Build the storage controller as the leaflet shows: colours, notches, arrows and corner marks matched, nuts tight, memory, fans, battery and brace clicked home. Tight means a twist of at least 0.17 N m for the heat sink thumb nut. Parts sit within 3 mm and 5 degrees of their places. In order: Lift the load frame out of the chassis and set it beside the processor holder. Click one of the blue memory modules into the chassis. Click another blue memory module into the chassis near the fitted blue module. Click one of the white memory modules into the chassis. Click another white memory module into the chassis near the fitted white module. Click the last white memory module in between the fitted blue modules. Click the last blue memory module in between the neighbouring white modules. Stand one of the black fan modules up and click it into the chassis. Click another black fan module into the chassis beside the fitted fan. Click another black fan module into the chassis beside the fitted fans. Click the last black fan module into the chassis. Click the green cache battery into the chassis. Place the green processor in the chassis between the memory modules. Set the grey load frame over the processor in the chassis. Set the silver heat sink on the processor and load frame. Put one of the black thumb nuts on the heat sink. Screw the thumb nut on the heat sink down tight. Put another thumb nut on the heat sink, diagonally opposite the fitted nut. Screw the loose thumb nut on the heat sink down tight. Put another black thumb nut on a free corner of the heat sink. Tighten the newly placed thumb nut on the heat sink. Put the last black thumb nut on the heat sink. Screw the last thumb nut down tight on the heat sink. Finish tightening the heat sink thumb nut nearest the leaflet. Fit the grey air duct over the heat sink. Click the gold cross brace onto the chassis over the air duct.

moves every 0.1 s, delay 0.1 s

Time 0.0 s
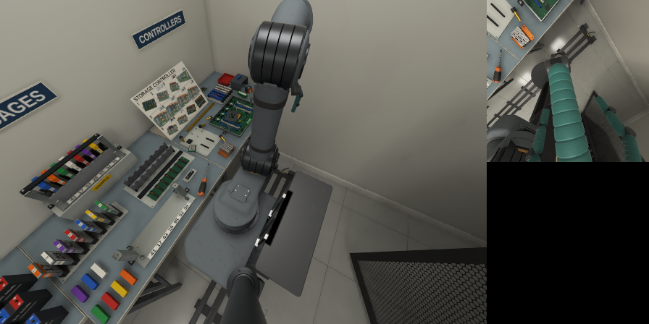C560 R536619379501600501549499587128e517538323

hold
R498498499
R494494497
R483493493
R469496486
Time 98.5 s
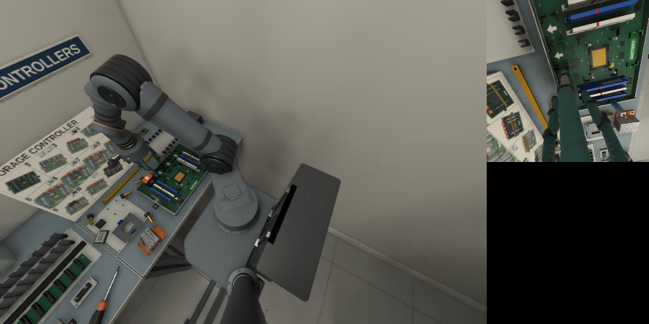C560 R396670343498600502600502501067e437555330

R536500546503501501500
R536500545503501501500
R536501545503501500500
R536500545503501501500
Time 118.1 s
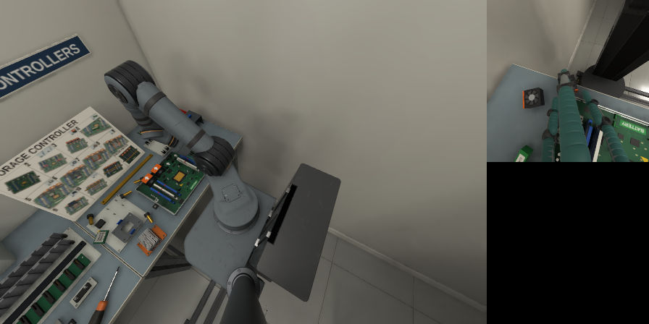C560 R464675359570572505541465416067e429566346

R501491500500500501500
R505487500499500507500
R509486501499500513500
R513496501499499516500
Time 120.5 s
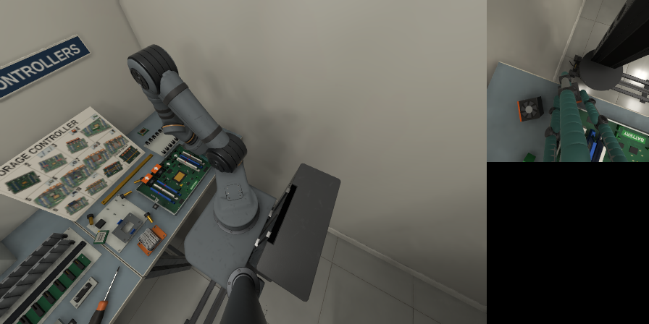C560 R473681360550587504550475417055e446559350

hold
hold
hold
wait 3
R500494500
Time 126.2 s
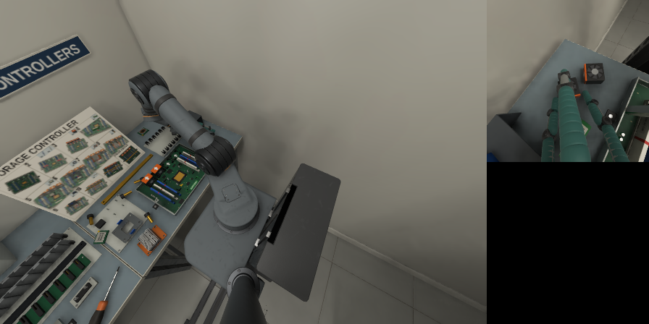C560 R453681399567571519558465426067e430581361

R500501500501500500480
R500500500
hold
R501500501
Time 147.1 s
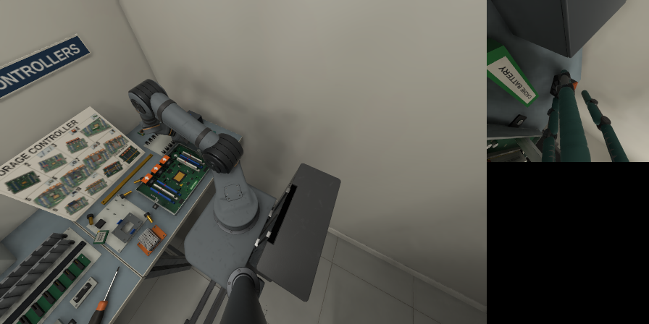C560 R455680395573562528498461592064e428586357

R500476500500500501500
R500469500500501504484
R501474501500506514500
R502485502500510525500
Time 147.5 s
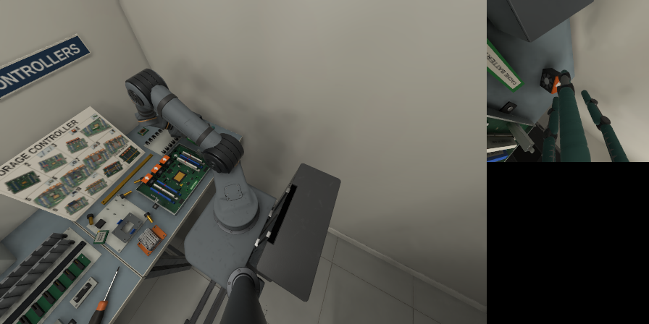C560 R455668396567569526505460592057e437572355

R504495502499513530500
R503501502497516532500
R500503502495517532500
R499503502494517531500
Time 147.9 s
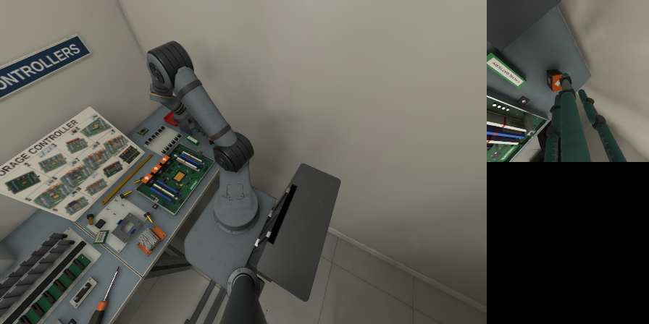C560 R456667396533594512541474588048e461558357

R499506501493516529500
R500509502492515525500
R500511502495509515500
R499512502498503506500
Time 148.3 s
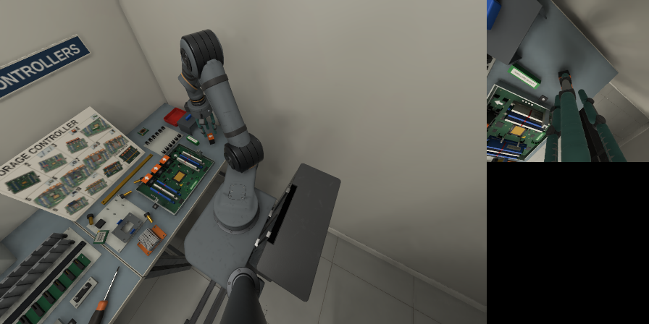C560 R456670397501600500562499578048e477555361

R498509500
hold
hold
hold
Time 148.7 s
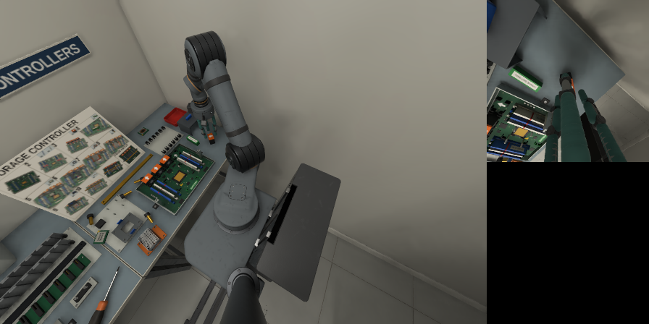C560 R456672397500600500563500578048e477557362

hold
hold
hold
R500505499
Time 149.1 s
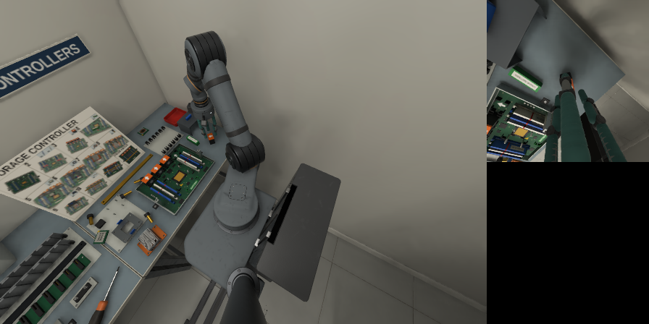C560 R456672397500600500563500578048e477557362

R499511499
R499514500
R499512500
R500507500501501500500
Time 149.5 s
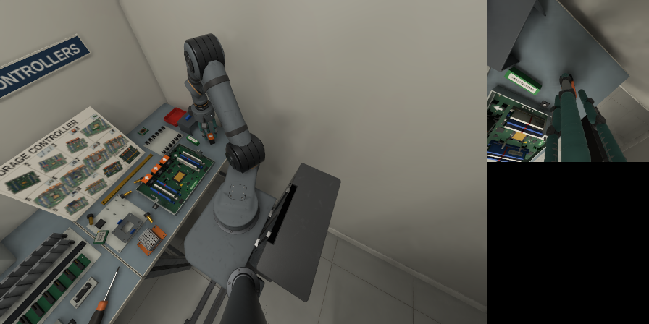C560 R455677397500600499563500578048e476559364

R500502500
R500500500500500500500
hold
R500500500500500500480
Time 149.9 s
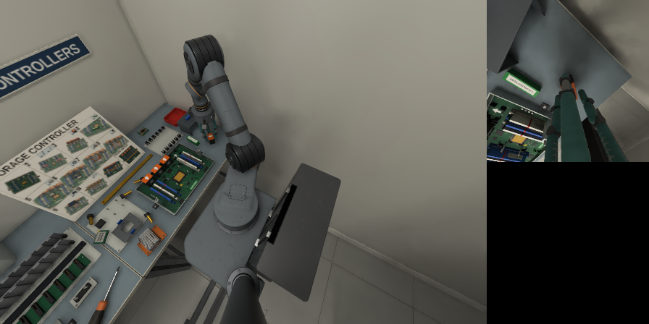C560 R455678397500600500563500577048e475559365

hold
hold
hold
hold
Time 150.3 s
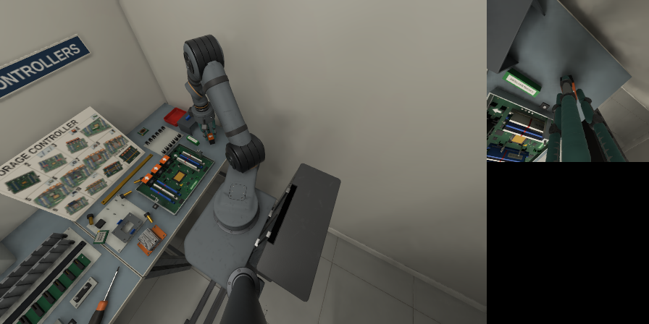C560 R455678397500600500563500577037e475559365

hold
hold
hold
hold
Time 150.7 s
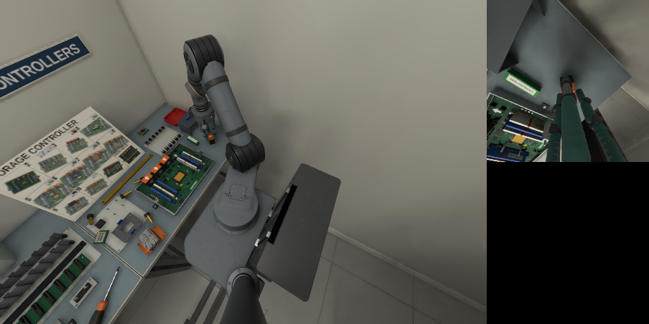C560 R455678397500600500563500577036e475559365

hold
R500494500
R500486500
R498475499500501500500e508489488
R493467496500503500500e507486484
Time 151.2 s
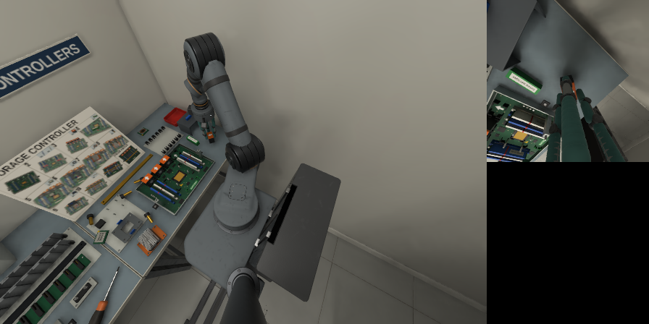C560 R455672396500600500564500577036e477556361

R481468489500510500500
R468477482500517500500
R457489476500523499500
R451497473499526499500
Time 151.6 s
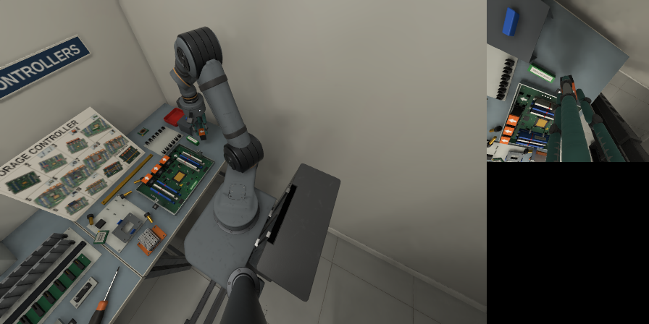C560 R445662391500600501577500564036e475552356

R449500472500528500500
R450500471500528501500
R451500471500527501500
R453503474500526500500
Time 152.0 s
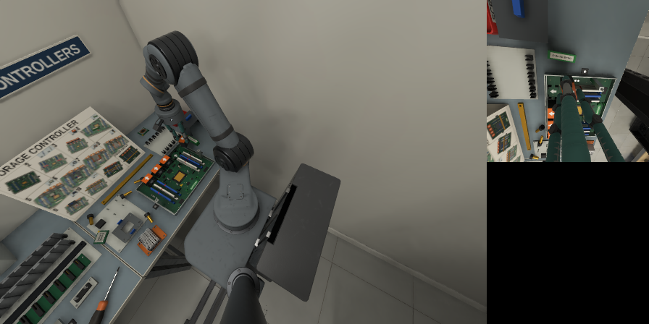C560 R420662377500600500598500522036e457553348

R464514481500520500500
R479524489500512501500
R492523496
R499516499500501501500
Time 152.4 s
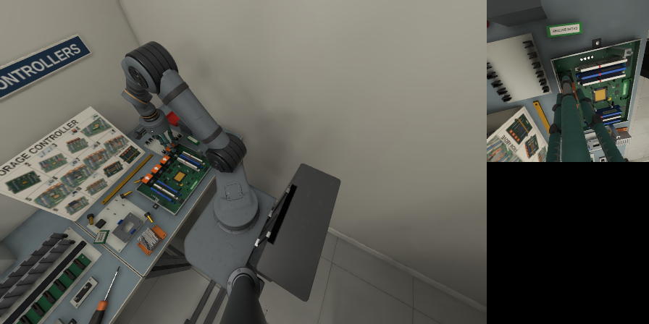C560 R409669371500600500600500502036e448556347

R501508500
hold
hold
hold
hold
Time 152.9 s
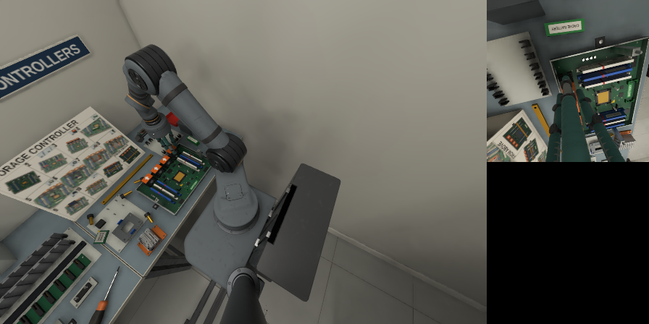C560 R409672371500600500600500501036e445558348

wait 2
R499503500
R499506500500499501500
R499508500
R500508500
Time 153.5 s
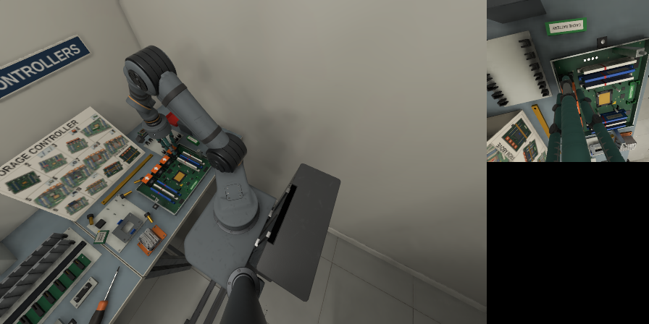C560 R409674371499600500600501502036e445559348

R500510500
R500511500
R500512500
R500516500
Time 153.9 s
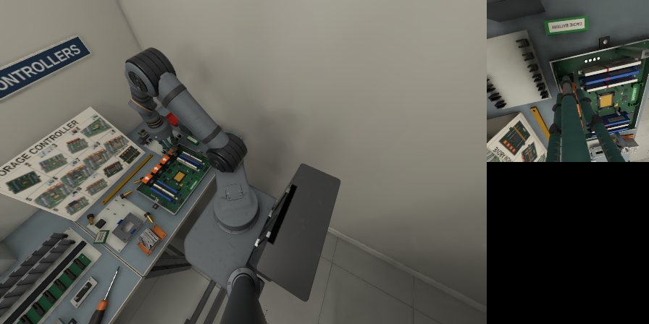C560 R408677372498600500600502502036e443561350

Re498510503
hold
R500515500
hold
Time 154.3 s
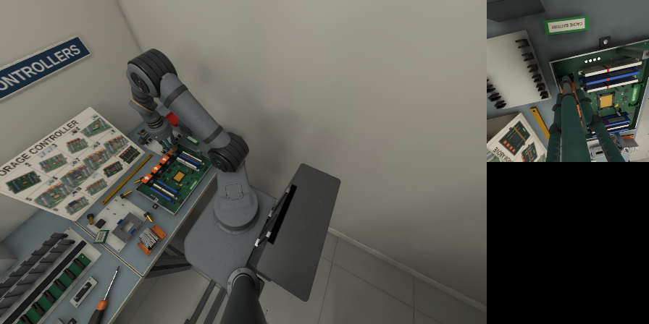C560 R408677372498600500600502502036e444561350

hold
R499511500
R499507500
R499502500
R499498500
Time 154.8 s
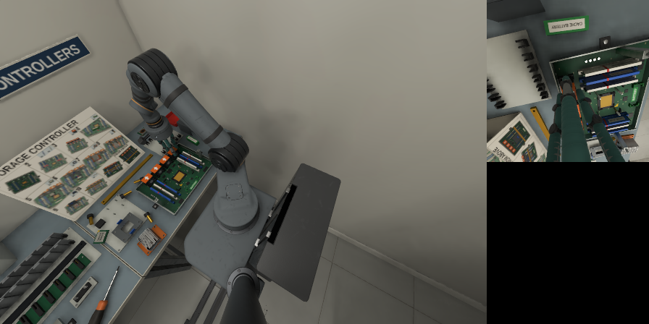C560 R408677371498600500600502502036e444561350

hold
hold
hold
R499498500500500500510
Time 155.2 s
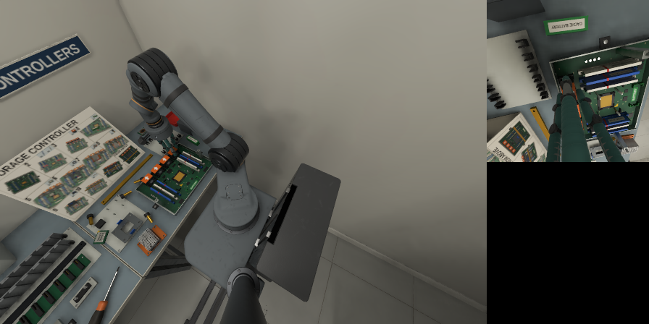C560 R409677371498600500600502502036e445561349

R500498500500500500508
R500498500
R500500500500500499500
hold
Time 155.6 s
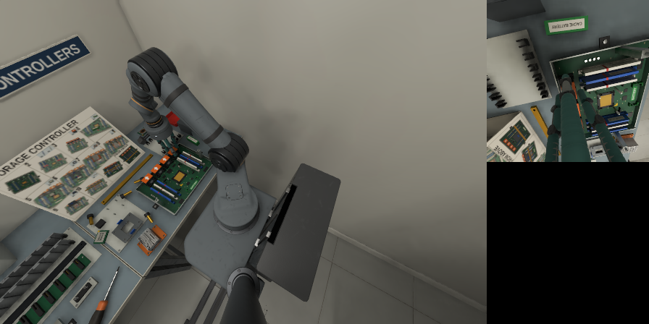C560 R409676371498600500600502502044e445560349

hold
hold
R500494500
R501489501500498500503
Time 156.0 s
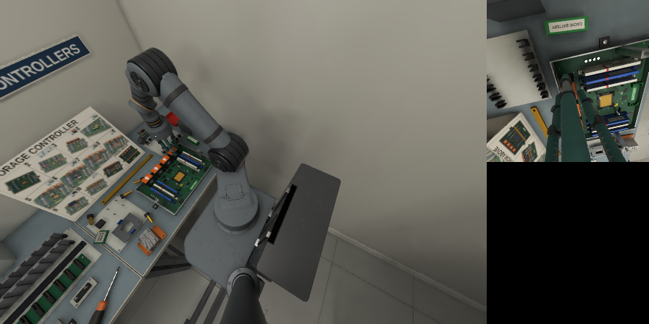C560 R409676371499600500600501502044e445561349

R503487504500490500500
R507488507500481500500
R509492511500472500500
R511497513500467500500
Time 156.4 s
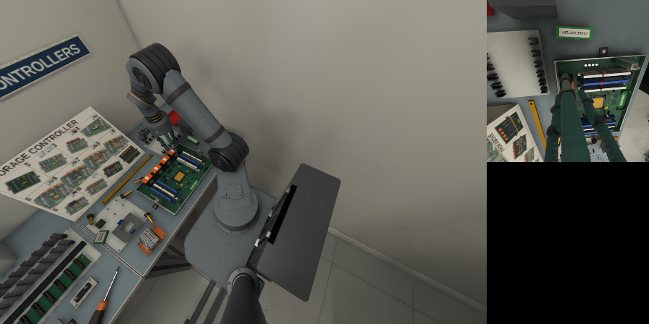C560 R411670374499600500596501529047e449558349

R512500514501465500500
R512501514501464499500
R511501514500464499500
R511500514500465500500
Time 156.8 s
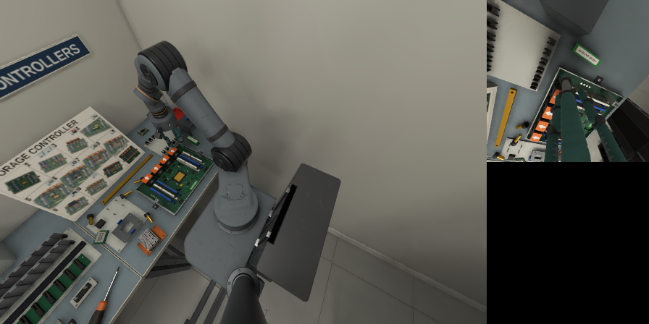C560 R416670380500600501566500575047e452558352

R512500514500465500500
R512500514500465500500
R511500514500465499500
R511500514501464499500
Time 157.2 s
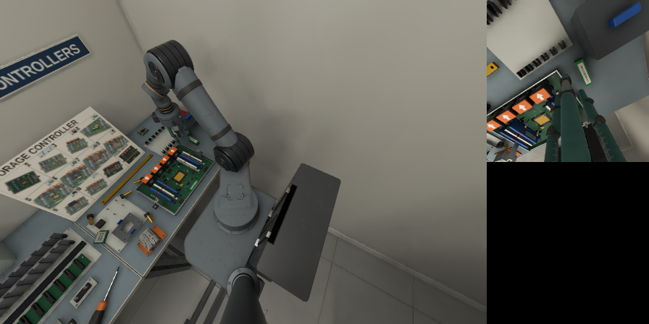C560 R421670386500600501526500597047e455559355

R512500514500464500500
R512501513500465500500
R510507512500469499500
R507513510500476499500
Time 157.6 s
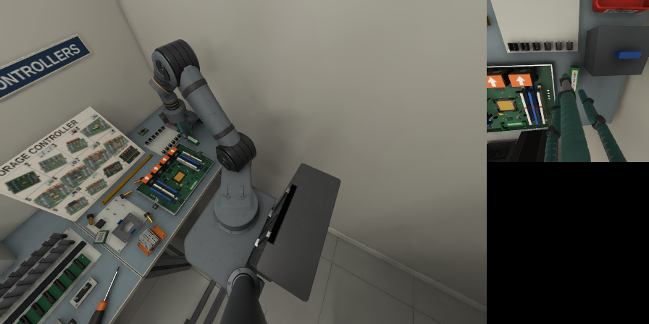C560 R426671392500600501468499595047e458561359

R504515506500487500500
R502513501501496500500
R500507499501499500500
hold
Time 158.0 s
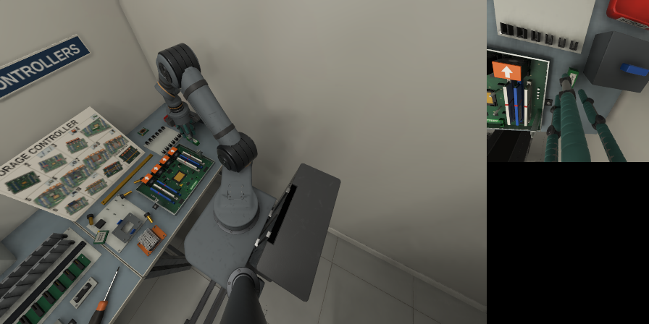C560 R428676393501600501456499590047e458563361

hold
hold
hold
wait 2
R501506500
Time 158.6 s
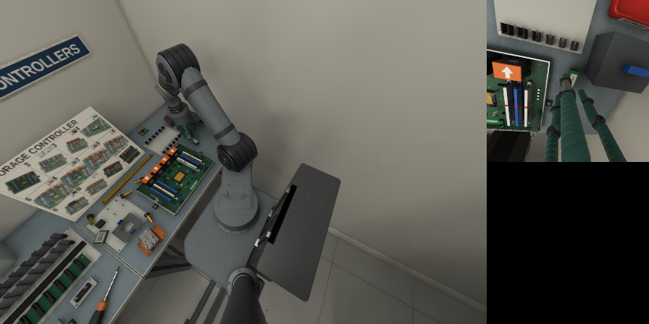C560 R428676393500600502456499590047e458563361

R501513500
R500515500500501501500
R500513500e501510504
R501508500
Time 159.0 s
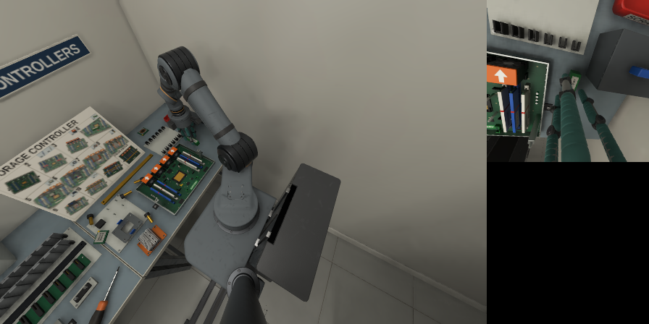C560 R428682393500600501457499590047e457566362

hold
hold
hold
R500500501499500500478
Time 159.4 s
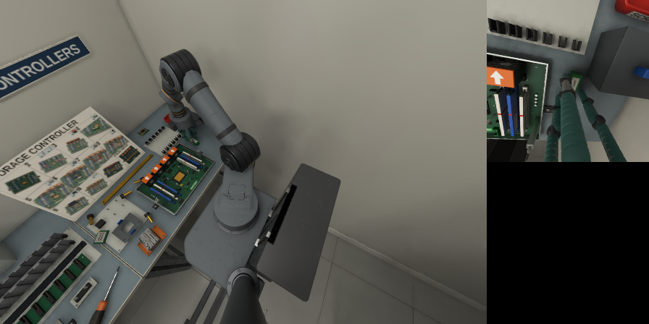C560 R428683393500600501457499590047e458567363

hold
R500500500500500500500
hold
hold
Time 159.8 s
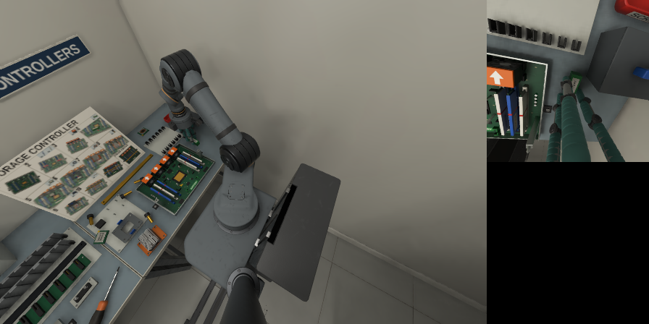C560 R428683393500600501457499590034e458568363

hold
hold
hold
hold
